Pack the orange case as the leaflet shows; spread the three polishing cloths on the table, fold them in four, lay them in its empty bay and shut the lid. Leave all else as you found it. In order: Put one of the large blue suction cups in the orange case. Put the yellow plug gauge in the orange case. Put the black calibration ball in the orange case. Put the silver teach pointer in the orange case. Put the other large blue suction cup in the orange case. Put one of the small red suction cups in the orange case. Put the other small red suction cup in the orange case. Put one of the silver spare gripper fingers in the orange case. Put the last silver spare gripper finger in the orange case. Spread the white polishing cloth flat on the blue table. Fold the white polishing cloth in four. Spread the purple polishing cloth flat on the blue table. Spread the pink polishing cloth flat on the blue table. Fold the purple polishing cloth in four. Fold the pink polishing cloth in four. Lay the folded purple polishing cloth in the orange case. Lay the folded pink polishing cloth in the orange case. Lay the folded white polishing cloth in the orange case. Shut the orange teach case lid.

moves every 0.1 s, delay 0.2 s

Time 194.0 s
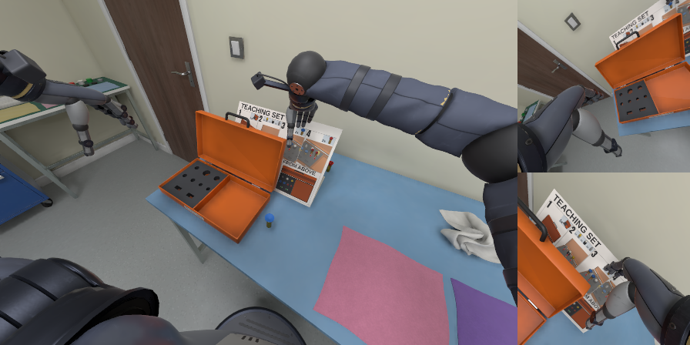C545 R524578369500600500528500596096t515488623i521606624m504606625r487607622l472604602e581538296 L411561338500600500472500404096t515512623i521394624m504394625r487393622l472396602e367569273 E517545

hold
E491500
E467500
E434501
E401501
E377502
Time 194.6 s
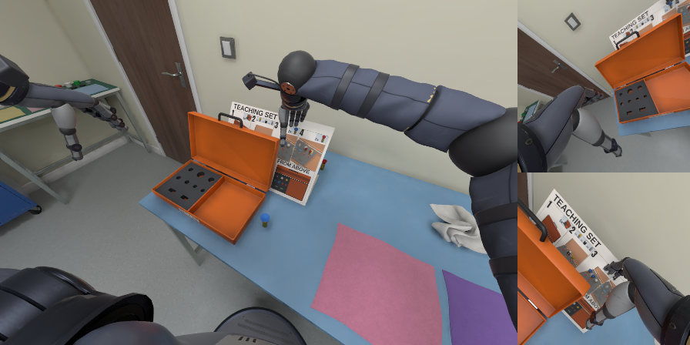C545 R514578371500600500522500598096t515488623i521606624m504606625r487607622l472604602e577538301 L404561332500600500478500402096t515512623i521394624m504394625r487393622l472396602e364569264 E513545

E367502
E373502
E395501
E429501
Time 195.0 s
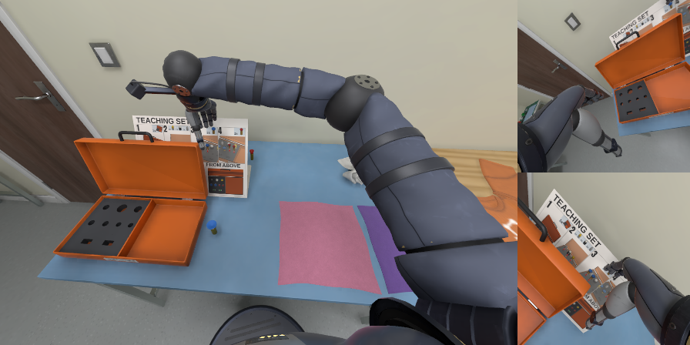C546 R445578361500600500472500596096t515488623i521606624m504606625r487607622l472604602e533538331 L367561274500600500528500404096t515512623i521394624m504394625r487393622l472396602e365569195 E484546

hold
hold
hold
hold
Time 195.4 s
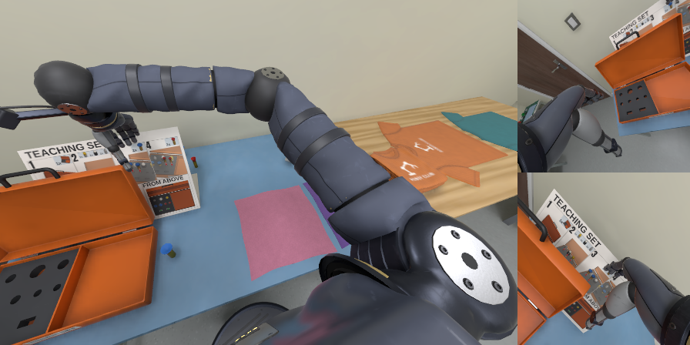C546 R408578339500600500444500583096t515488623i521606624m504606625r487607622l472604602e501538336 L360560232500600500556500417096t515512623i521394624m504394625r487393622l472396602e382568156 E466546

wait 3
E490496
E465488
E431477
E400467
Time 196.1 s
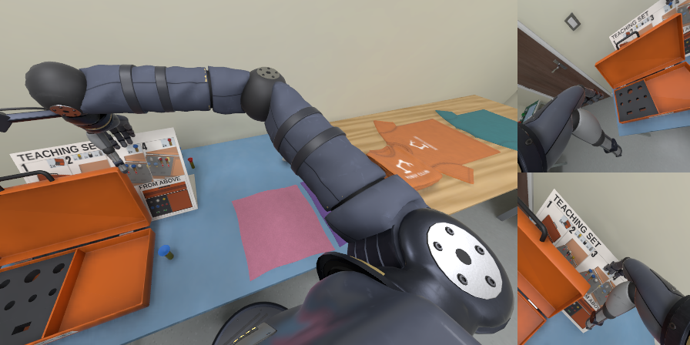C546 R406578337500600500443500582096t515488623i521606624m504606625r487607622l472604602e500538336 L360561230500600500557500418096t515512623i521394624m504394625r487393622l472396602e384569155 E465546

E381460
E379460
E395465
E427476
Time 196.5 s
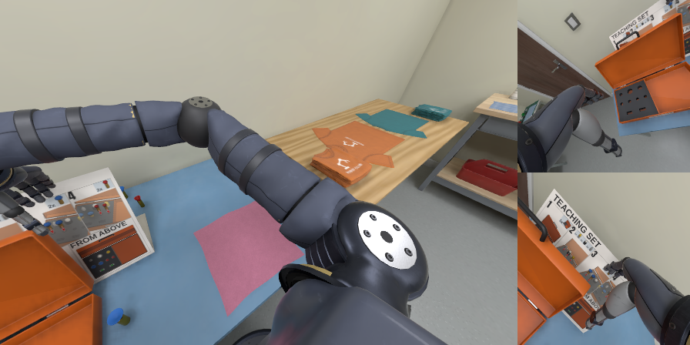C539 R375580298500600500418500557096t515488623i521606624m504606625r487607622l472604602e463540330 L369563181500600500582500443096t515512623i521394624m504394625r487393622l472396602e417571119 E445539

hold
hold
hold
hold
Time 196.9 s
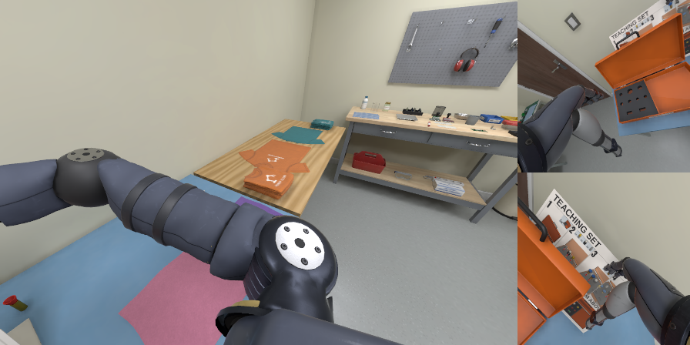C532 R359582249500600500403500523096t515488623i521606624m504606625r487607622l472604602e430543310 L396565138500600500597500477096t515512623i521394624m504394625r487393622l472396602e463573097 E424532

hold
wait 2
E509502
E531507
E563514
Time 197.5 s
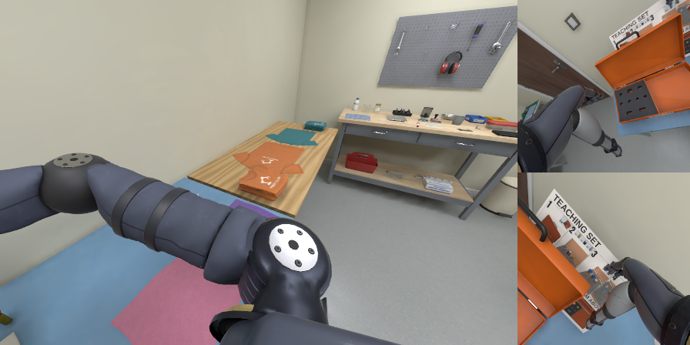C532 R359582246500600500402500522096t515488623i521606624m504606625r487607622l472604602e428543308 L398565136500600500598500478096t515512623i521394624m504394625r487393622l472396602e466573096 E423532

E597522
E625528
E642532
E646533
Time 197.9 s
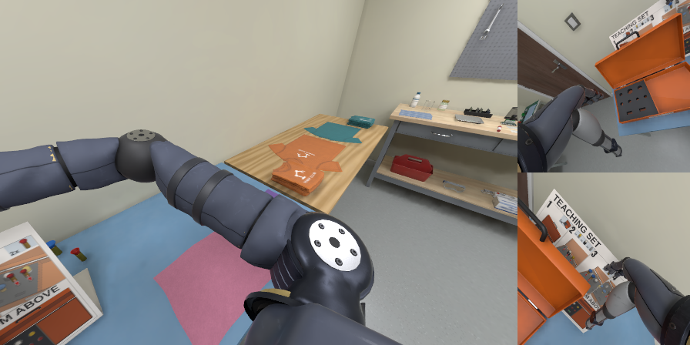C535 R369581284500600500412500547096t515488623i521606624m504606625r487607622l472604602e452541325 L376564167500600500588500452096t515512623i521394624m504394625r487393622l472396602e430572110 E439535

E636531
E614526
E581518
hold
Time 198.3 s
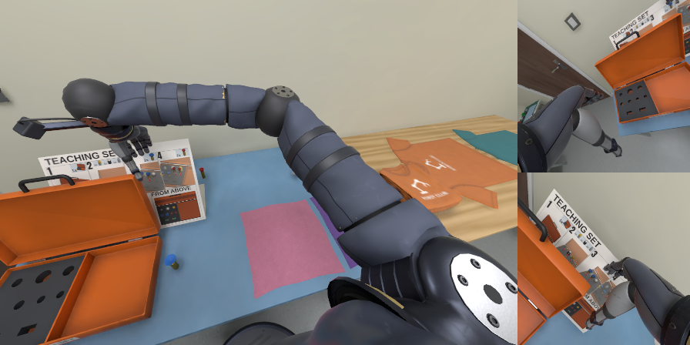C543 R422579349500600500455500589096t515488623i521606624m504606625r487607622l472604602e514539335 L362561249500600500545500411096t515512623i521394624m504394625r487393622l472396602e374569171 E473543

hold
hold
hold
hold
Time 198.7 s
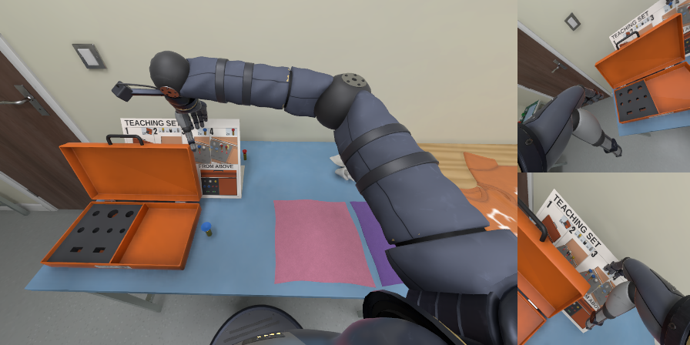C546 R449578362500600500474500597096t515488623i521606624m504606625r487607622l472604602e536538329 L368561277500600500526500403096t515512623i521394624m504394625r487393622l472396602e364569199 E485546

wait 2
R510488507
R519476515
R524470518
R524472517
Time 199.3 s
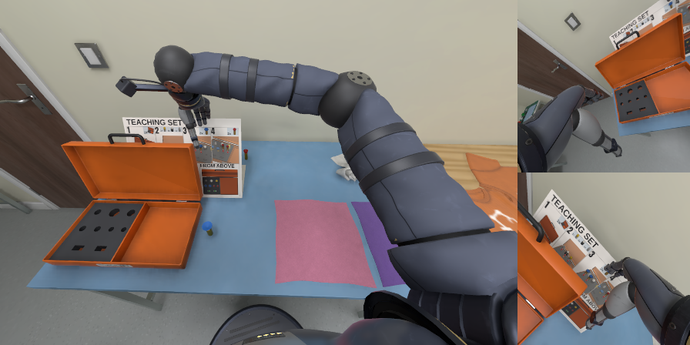C546 R452574365500600500475500597096t515488623i521606624m504606625r487607622l472604602e537537329 L369561278500600500525500403096t515512623i521394624m504394625r487393622l472396602e364569199 E486546

R523472518
R523472519
R528473523
R533475528
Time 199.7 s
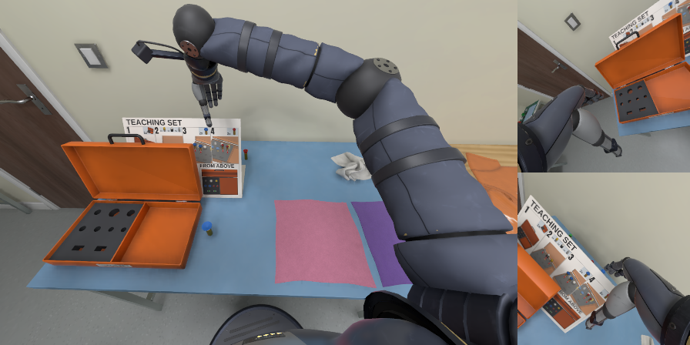C546 R461562372500600500475500597096t515488623i521606624m504606625r487607622l472604602e544532329 L368561278500600500525500403096t515512623i521394624m504394625r487393622l472396602e364569199 E486546

R536476531
R536477531
R535477530
R535477530
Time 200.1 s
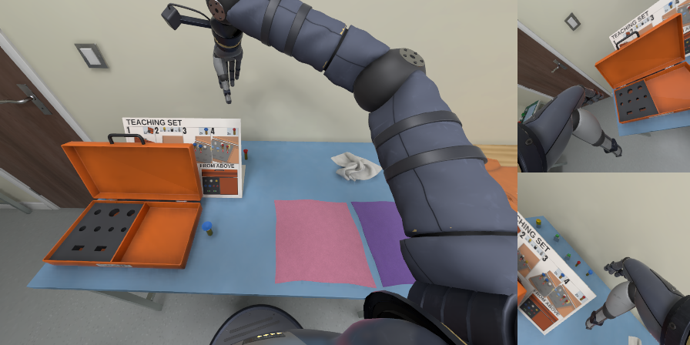C546 R475552384500600500475500597096t515488623i521606624m504606625r487607622l472604602e550529328 L368561278500600500525500403096t515512623i521394624m504394625r487393622l472396602e364569199 E486546

R535476530
R535476530
R535477530
R533479528
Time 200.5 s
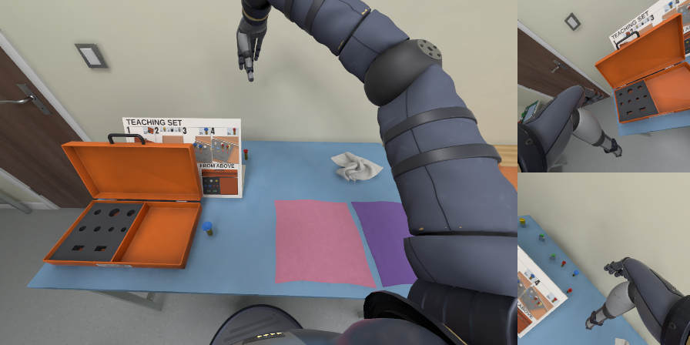C546 R490542397500600500475500597096t515488623i521606624m504606625r487607622l472604602e554526327 L368561278500600500525500403096t515512623i521394624m504394625r487393622l472396602e364569199 E486546

R521487517
R507495506
hold
hold
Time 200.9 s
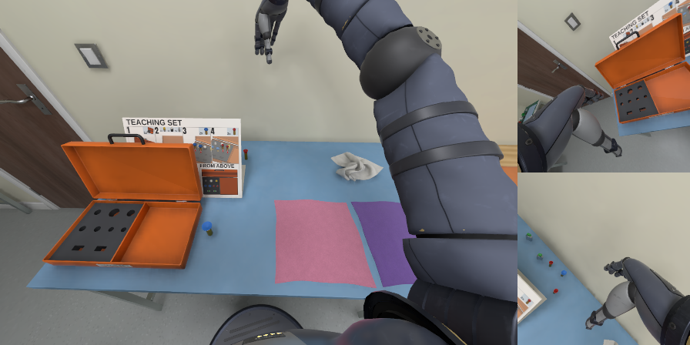C546 R501535407500600499475500597096t515488623i521606624m504606625r487607622l472604602e550523326 L368561278500600500525500403096t515512623i521394624m504394625r487393622l472396602e364569199 E486546

E502501
E514501
E538502
E570502
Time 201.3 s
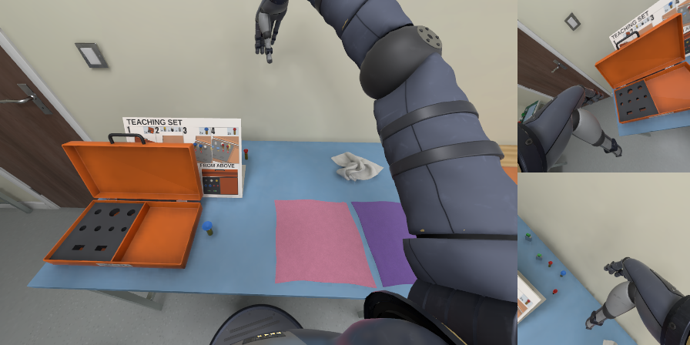C546 R502534407500600500475500597096t515488623i521606624m504606625r487607622l472604602e550523325 L369561279500600500525500403096t515512623i521394624m504394625r487393622l472396602e364569200 E486546

E601503
E628504
E647505
E658506
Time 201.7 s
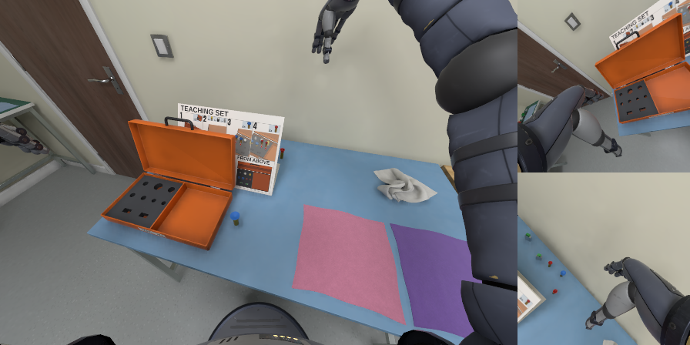C547 R554534398500600500505500600096t515488623i521606624m504606625r487607622l472604602e575522306 L389560315500600500495500400096t515512623i521394624m504394625r487393622l472396602e361568241 E503546

E659506
E650505
E632505
E606504
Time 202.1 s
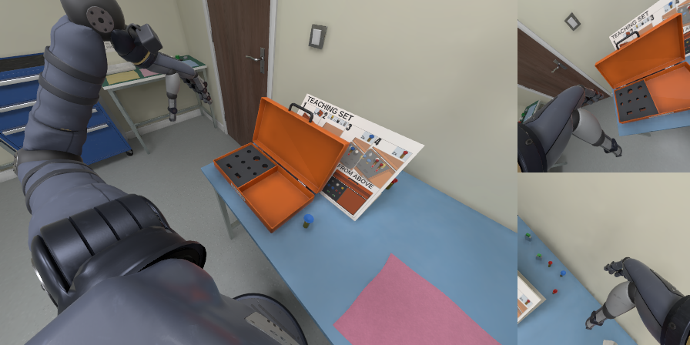C548 R645534329500600500566500576096t515488623i521606624m504606625r487607622l472604602e605522243 L463560365500600500434500424096t515512623i521394624m504394625r487393622l472396602e396568324 E541548

E574503
hold
hold
hold
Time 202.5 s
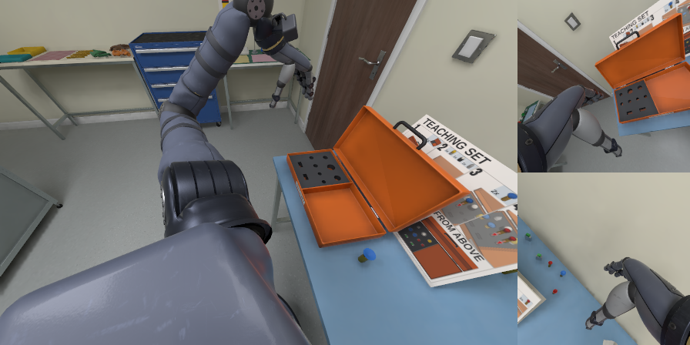C549 R672534257500600500592500540096t515488623i521606624m504606625r487607622l472604602e599522196 L524560367500600500408500460096t515512623i521394624m504394625r487393622l472396602e445568359 E567549

hold
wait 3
E495500
E477503
E446507
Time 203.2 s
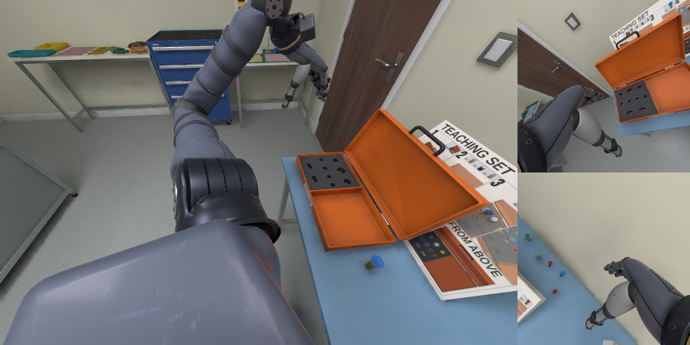C549 R673534250500600500593500537096t515488623i521606624m504606625r487607622l472604602e598522192 L529560366500600500407500463096t515512623i521394624m504394625r487393622l472396602e450568361 E569549

E412513
E382517
E363520
E357520
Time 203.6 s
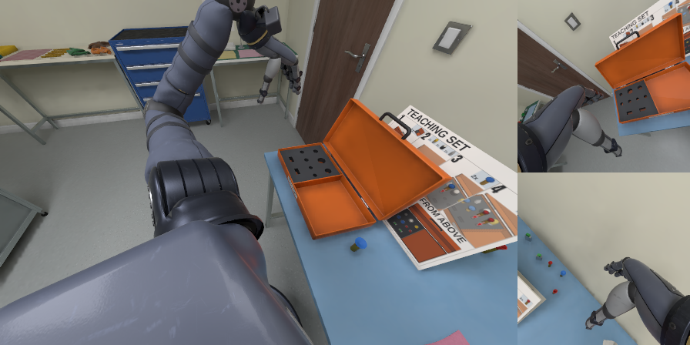C550 R667533281500600500585500553096t515488623i521606624m504606625r487607622l472604602e603521211 L505559370500600500415500447096t515512623i521394624m504394625r487393622l472396602e428567351 E559550

E365519
E386516
E419512
E454507
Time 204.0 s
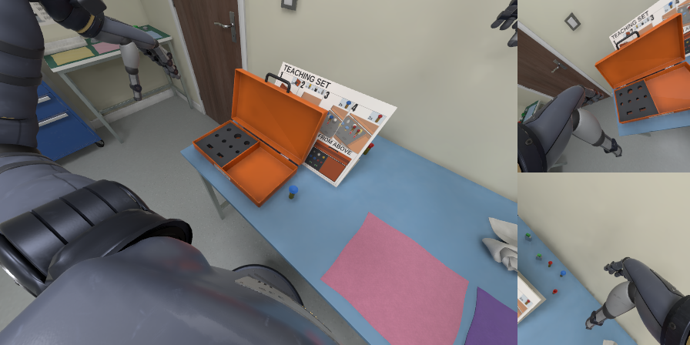C555 R612532367500600500542500591096t515488623i521606624m504606625r487607622l472604602e597520273 L427558351500600500458500409096t515512623i521394624m504394625r487393622l472396602e374566293 E525555

hold
hold
hold
hold
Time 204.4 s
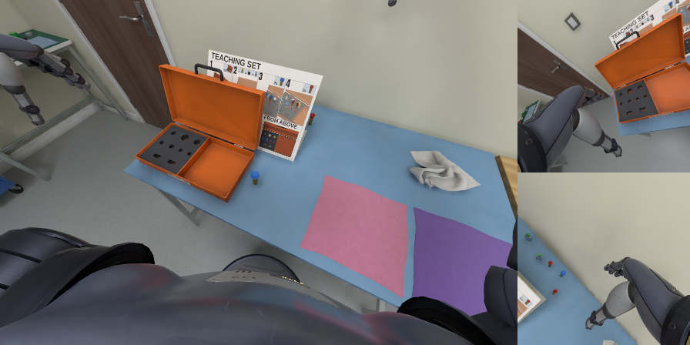C557 R570531393500600500515500599096t515488623i521606624m504606625r487607622l472604602e583519299 L398557328500600500485500401096t515512623i521394624m504394625r487393622l472396602e362565257 E509557

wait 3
Ri501500500r500495501
Rm501500500r500472499l501485506
Ri502500500m502500500r501440477l505454502
Rr502442452l507437477
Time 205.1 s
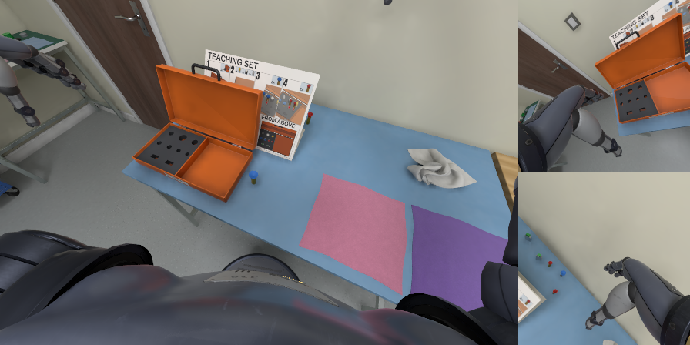C557 R569531394500600500514500599096t515488623i522605624m504606625r487603622l472604602e582519300 L397557327500600500485500401096t515512623i521394624m504394625r487393622l472396602e362565256 E509557

Rr505467448l506453454
Rr503492468l504482458
Rr500499492l500499479
Rr500500498l501500496
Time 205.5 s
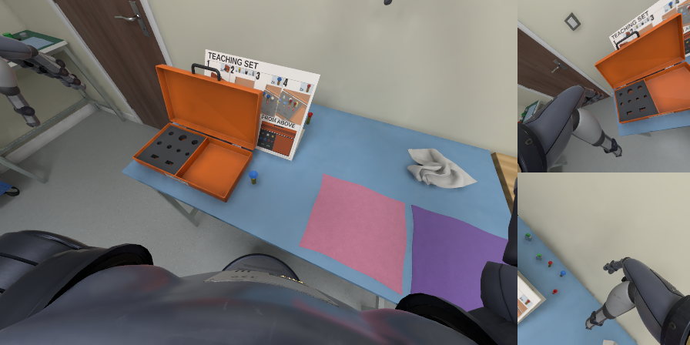C557 R569531394500600500515500599096t515488623i523606624m506606625r490540573l478537573e582519300 L397557327500600500485500401096t515512623i521394624m504394625r487393622l472396602e362565256 E509557

R497502495t500502501i500498501m500499500r499500498l501500497
R490509484t500507502i500495502m500497501r500500496
R485516473500499500500t500502500i500496501m500499500r500500498l500501498
R482521465t500513503i500492502m500492500r500501498l500501498 L501499499
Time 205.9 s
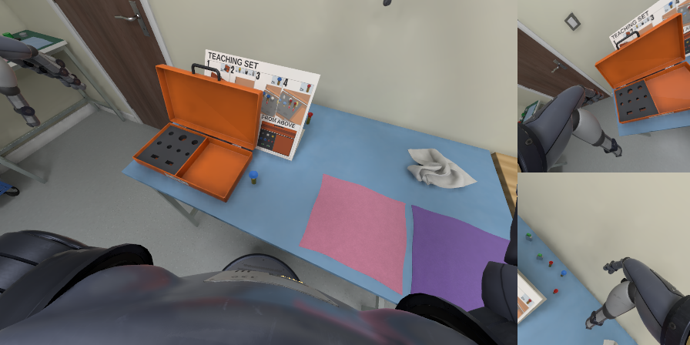C558 R568532392500600500515500599096t515489623i523605625m506606625r490540567l479538561e584519300 L397557327500600500485500401096t515512623i521394624m504394625r487393622l472396602e362565256 E509557

R479523461t500501500i501498499m500496499r500501500l500501500
R477524461499499501500t500501500i501501500m500501500
R476523461t500504500i501500500m501500500
R476523461499499500500t500499500i499500500m500498500l500499500
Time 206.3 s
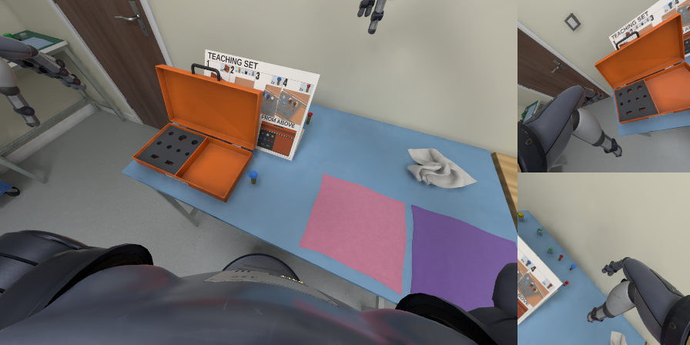C557 R560540378500600501514499599087t515497625i524598626m506600625r490541565l479540559e598524294 L397557327500600500485500401096t515512623i521394624m504394625r487393622l472396602e362565256 E509557

R476524460499498500500t500511502i499493501m500491500r500500499l500500499
R477524460t500500499i500498499m500496500r500499500l500499500
R477523461i500498499m500495500
R477523461499499500500t500497498i500499499r500500501
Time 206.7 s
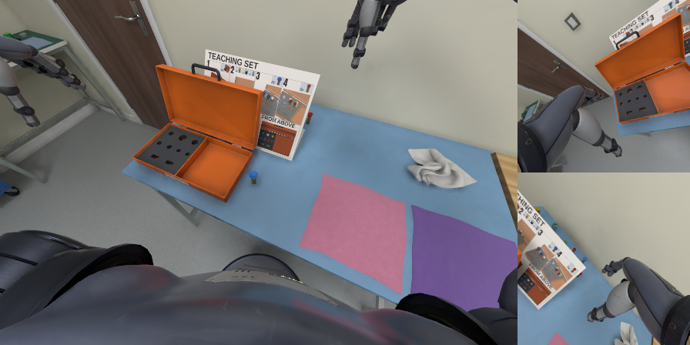C557 R550551361500600501511499599080t515501626i523596626m506596625r490541565l479539559e607528289 L397557327500600500485500401096t515512623i521394624m504394625r487393622l472396602e362565256 E509557

R476524462t500503500m500496500
R474527470499499500500t500520501i500490501m500489500r500501498l500501498
R470531480499498501500t500505500i500495500m500496500r499500500l500501500
R468533487t500498500i500501500
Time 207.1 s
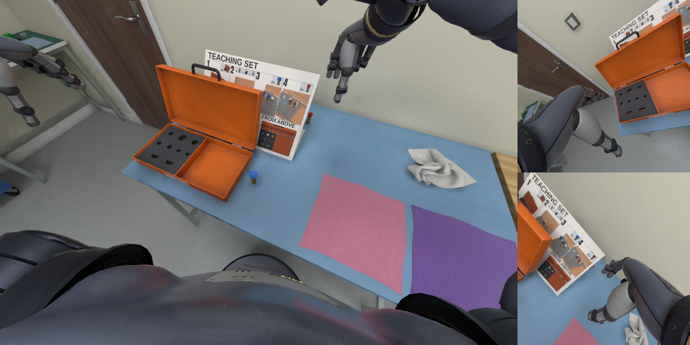C557 R540561345500600501511499599077t515501625i523594625m506592625r490540566l478539559e610530287 L397557327500600500485500401096t515512623i521394624m504394625r487393622l472396602e362565256 E509557

R468533489500499500500t500503499i500497499m500496499r500500499l501500500
R468533489500499500500t500497500i500501500m500499500r500500501l501500501
R468533488t500509499i500495500m500495499r500500499l501500499
R469533488500499500500t500499499i500498500m500500501r500500501l500500501
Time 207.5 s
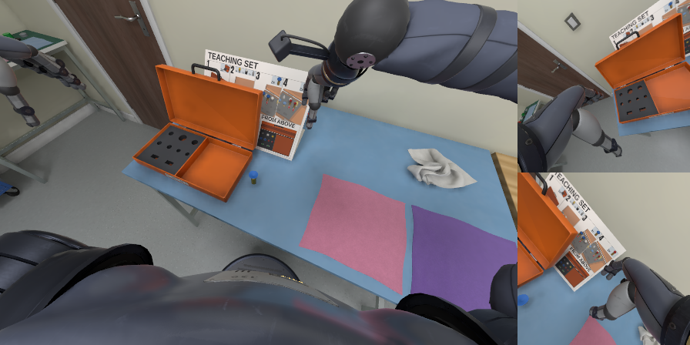C558 R527575339500600500509500600063t515509625i523588625m506586625r490540565l479539559e604534293 L397557327500600500485500401096t515512623i521394624m504394625r487393622l472396602e362565256 E509557

R469532488500498500500t500506500i500496500m500496500l500499500
R469533488t500499500i500499500m500499501l500500501
R469533488500499500500t500505500i500498500m500497500
R468533488500499500500t501516498i500492500m500493499r500500498l500500498
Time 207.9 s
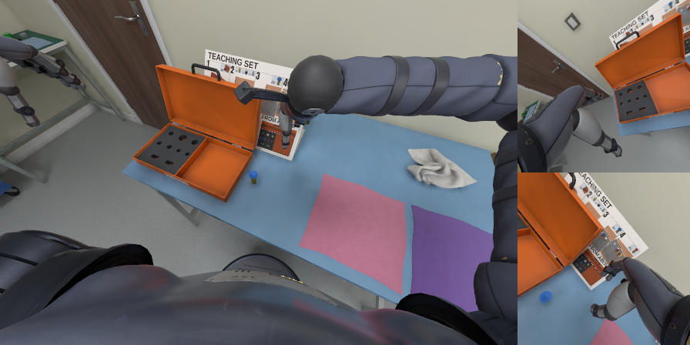C557 R513589334500600500507500600057t515512624i523585626m506583625r490540566l479539559e594539301 L397557327500600500486500401096t515512623i521394624m504394625r487393622l472396602e362565256 E509557

R469533488t500502500i500496500m500497500r500499500l501500500
R476532492500499500500t500499500i501500500r500500501
R484530497i500498500m500500501r500500501l500500501
R489529500i500497500m500499500
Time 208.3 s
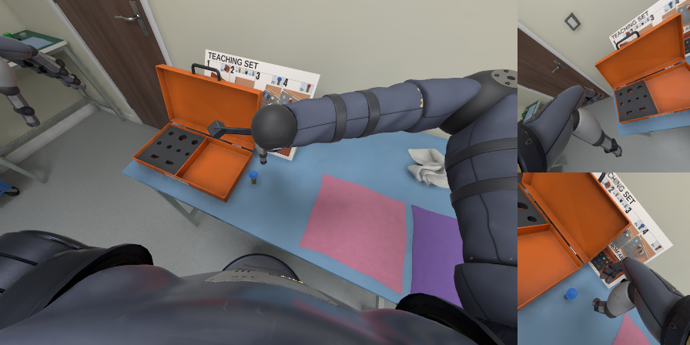C557 R500603329500600500505500600045t516520624i523580626m506578625r490540565l479539559e581546308 L397557327500600500486500401096t515512623i521394624m504394625r487393622l472396602e362565256 E509557

R491528501
R494519501
hold
hold
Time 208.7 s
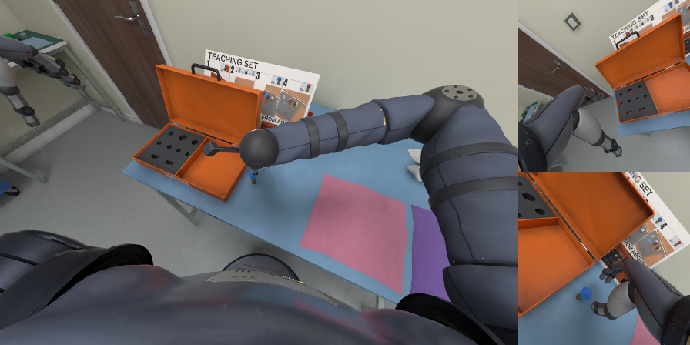C557 R495615329501600500505500600047t515516624i523578626m506578625r490540566l478539560e574553310 L397557327500600500486500401096t515512623i521394624m504394625r487393622l472396602e362565256 E509557

hold
hold
R498514500
R495527499
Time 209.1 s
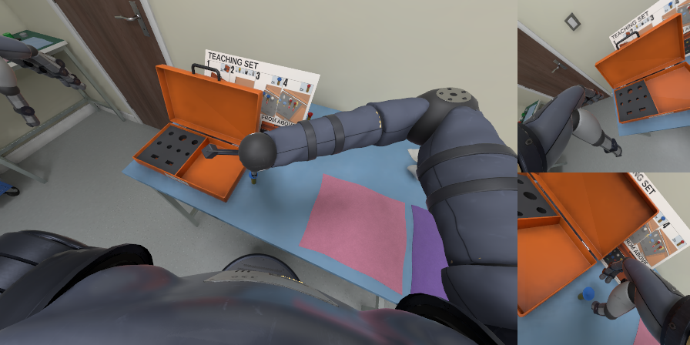C557 R495616329500600500505500600047t515516624i523578626m506578625r490540566l478539560e573554311 L397557327500600500485500401096t515512623i521394624m504394625r487393622l472396602e362565256 E509557

R496530498
R498525499500499501500
R500523500
R501521500
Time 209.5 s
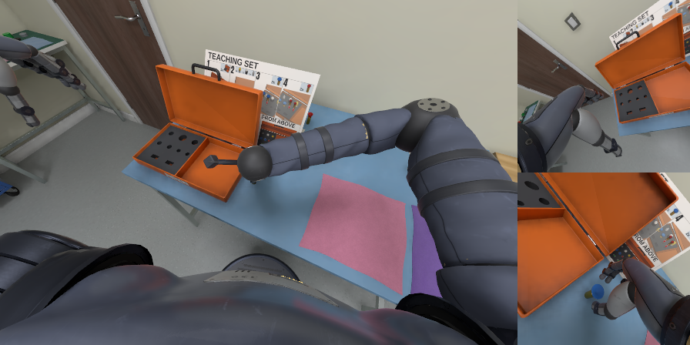C558 R494626328500600500505500600047t515516624i523578626m506578625r490540566l478539560e571559311 L397557327500600500486500401096t515512623i521394624m504394625r487393622l472396602e362565256 E509557

R500513499
R500505500
hold
hold
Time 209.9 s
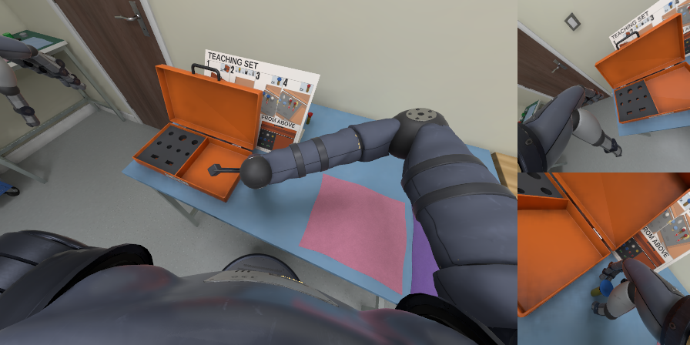C557 R494633328500600500504500600047t515516624i523578626m506578625r490540566l478539560e571563311 L397557327500600500486500401096t515512623i521394624m504394625r487393622l472396602e362565256 E509557

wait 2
Rt500505500i500495500m500495500
hold
Ri500495500m500495500
Rt500504500i500494500m500495500
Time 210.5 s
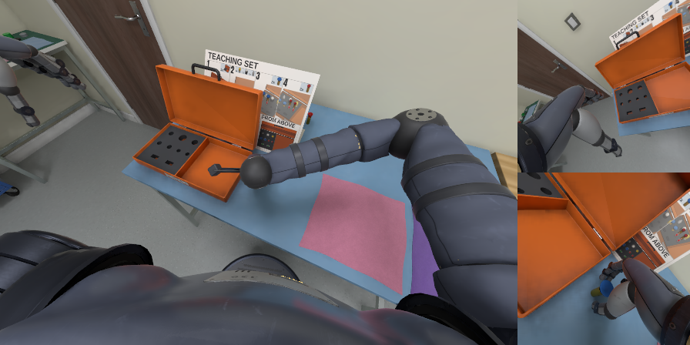C557 R494633328500600500504500600042t515518624i523575626m506575625r490540566l478539560e571563311 L397557327500600500485500401096t515512623i521394624m504394625r487393622l472396602e362565256 E509557

Ri500494500m500495500
Rt499504500i500494500m500495500
Rt499504500i500494500m500495500
Rt500504500i500494500m500495500
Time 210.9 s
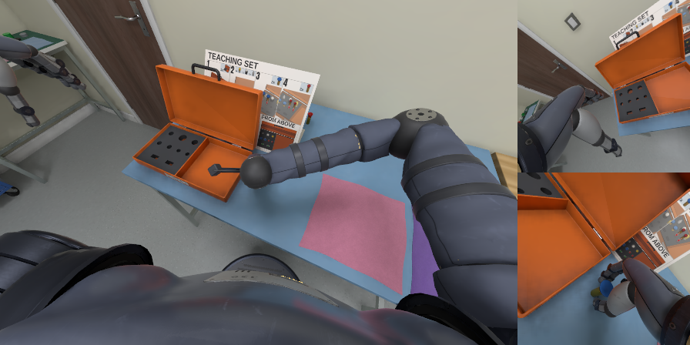C557 R494633328500600500504500600031t516523624i523568626m506569625r490540566l478539560e571563311 L397557327500600500485500401096t515512623i521394624m504394625r487393622l472396602e362565256 E509557

Rt500504500i500494500m500495500
Rt500504500i500494500m500495500
Rt500504500i500494500m500495500
Rt500505500i500494500m500495500
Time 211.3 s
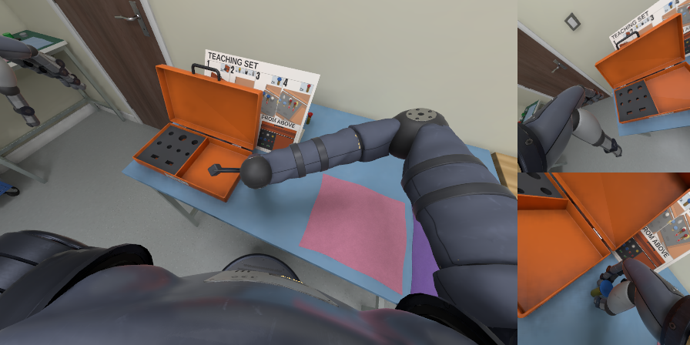C557 R494633328500600500504500600020t515527624i523561626m506563625r490540566l478539560e571563311 L397557327500600500485500401096t515512623i521394624m504394625r487393622l472396602e362565256 E509557

Rt500505500i500498499m500495500
Rt500499500m500495500
Rt500499500m500495500
Rt501505499i499496499m500499499
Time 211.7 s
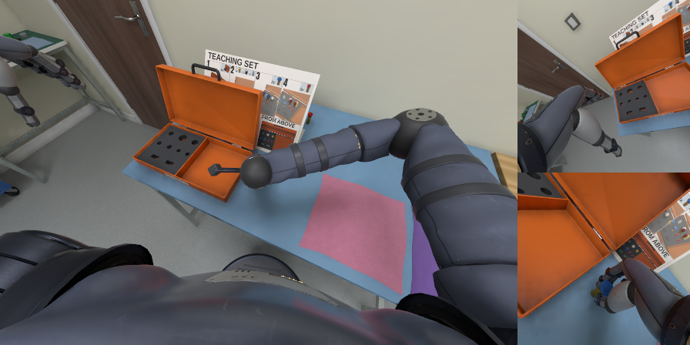C557 R494633328500600500504500600012t515530625i524558626m506557626r490540566l478539560e571563311 L397557327500600500485500401096t515512623i521394624m504394625r487393622l472396602e362565256 E509557

Rt501512497i499495499m500499498r500500498l501500498
Rr500500497
Rm500497499r500500497l501500497
Rt501508498i499494498r500500497
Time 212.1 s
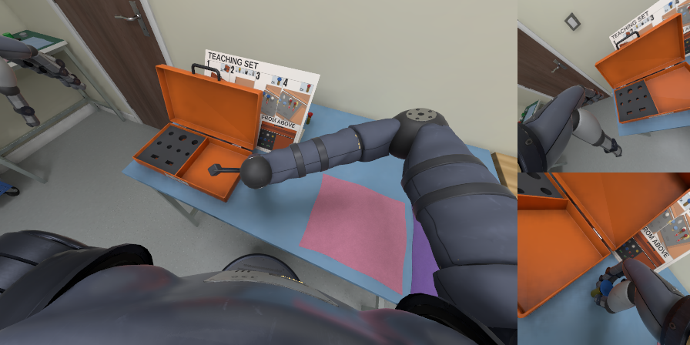C557 R494633328500600500504500600011t515531624i524557626m506556625r490540565l479539559e571563311 L397557327500600500485500401096t515512623i521394624m504394625r487393622l472396602e362565256 E509557

Rm500496498r500500497l500500497
Rt501509498r500500497
Rr500500497l500501498
Rr500501497l501501498
hold
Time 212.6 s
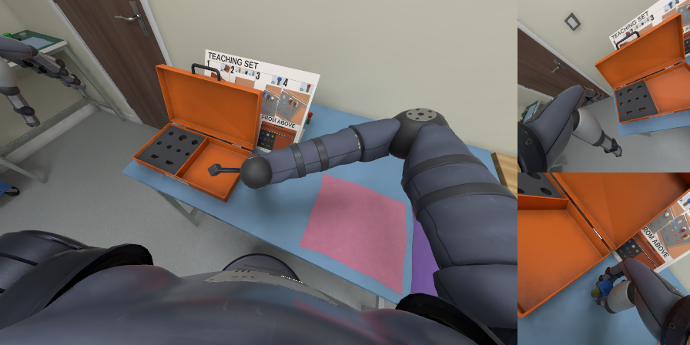C557 R494633328500600500504500600011t515531624i524557626m506556625r490540561l479539555e571563311 L397557327500600500485500401096t515512623i521394624m504394625r487393622l472396602e362565256 E509557

R500497500r500501498l500501498
R500493500t501510497
R500485500r499501498
R501477499i499494498l500501499
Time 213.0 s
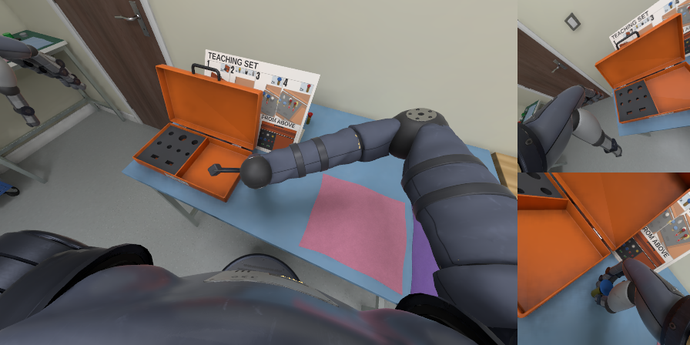C557 R494632328500600500504500600011t515531624i524557626m506556625r490541558l479540553e571563311 L397557327500600500485500401096t515512623i521394624m504394625r487393622l472396602e362565256 E509557

R504472500t502510497m500496498r500501499
R508472500t502511497i498493498r500502499
R512473501
R513474501e515488497
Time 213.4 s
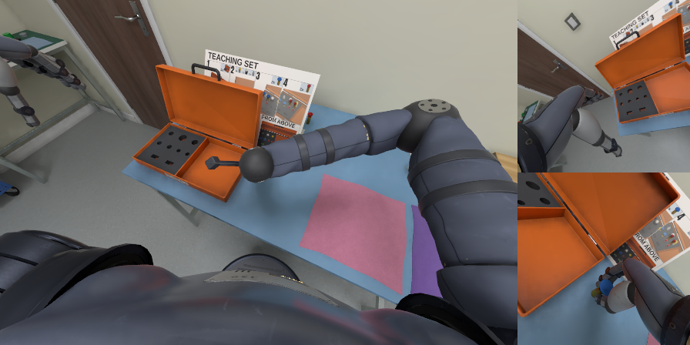C557 R494624328499600500504500600010t514532624i525557626m506556625r490541556l478542551e573558311 L397557327500600500485500401096t515512623i521394624m504394625r487393622l472396602e362565256 E509557

R517475497
R525477491
R531478488
R533480486
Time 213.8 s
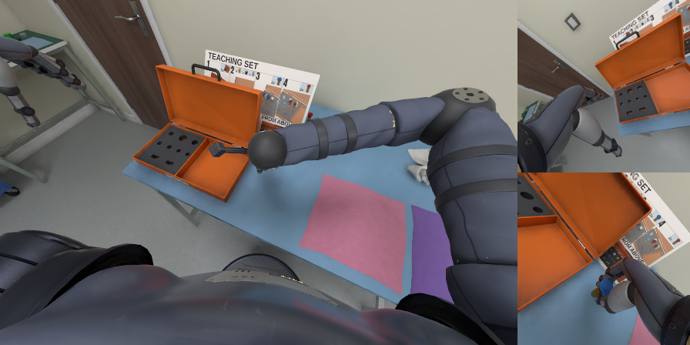C557 R500613328499600500504500600010t515532624i524557626m506556625r490543556l478542551e579552309 L397557327500600500485500401096t515512623i521394624m504394625r487393622l472396602e362565256 E509557

R537484489
R543490496
R548494501499501499500
R550496502
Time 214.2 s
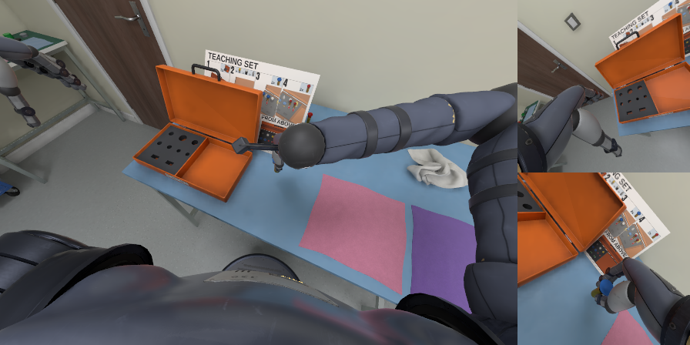C557 R514605323499600501504500600010t515532624i524557626m506556625r490543556l478542551e594547303 L397557327500600500485500401096t515512623i521394624m504394625r487393622l472396602e362565256 E509557

R550496502
R550496502
R550496502
R550497502
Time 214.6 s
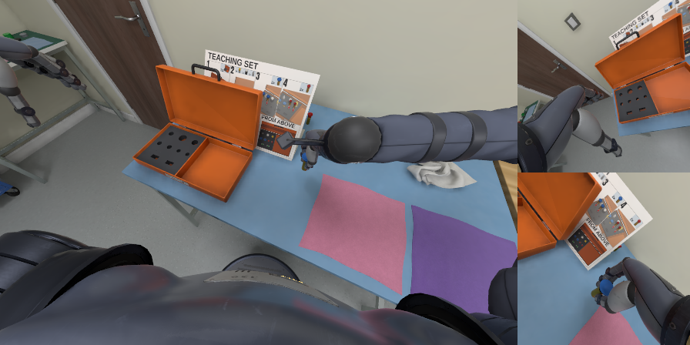C557 R535602324500600500505500600010t515532624i524557626m506556625r490543556l478542551e614546287 L397557327500600500485500401096t515512623i521394624m504394625r487393622l472396602e362565256 E509557

R550497502500501500500
R550496502
R550495502
R550496502
